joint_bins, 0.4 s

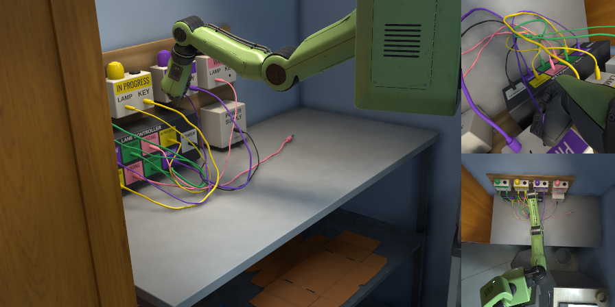R joints 56 10 55 -86 -103, 718 -324 1043, 38 -70 -60, 21 70 -69, 0, tips 19 38 104, 19 54 107, 7 44 65, -10 42 58. Torso joints 780. Base. Camera -114 998 1455, 43 -83 -36, -90 -44 -6

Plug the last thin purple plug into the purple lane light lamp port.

124 125 149 111 131 41 127 119 130 126 138 130 128 127 132 128 127 131 128 128 128 128
